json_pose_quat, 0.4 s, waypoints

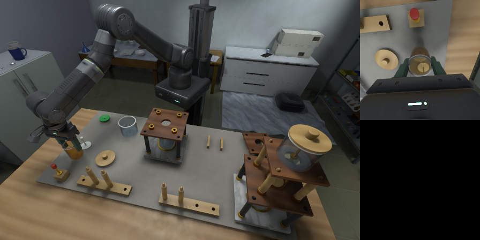R 729 -101 90, 0 0 -100, 38 -92 0, 56. Base. Camera 837 521 655, -62 -41 -67, -57 82 2
{"arm": {"position": [0.729, -0.101, 0.090], "rotation": [0.000, -0.981, -0.196, 0.000], "gripper": 0.056}, "base": [0.000, 0.000, 0.000]}

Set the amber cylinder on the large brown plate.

{"arm": {"position": [0.646, -0.017, 0.176], "gripper": 0.050}}
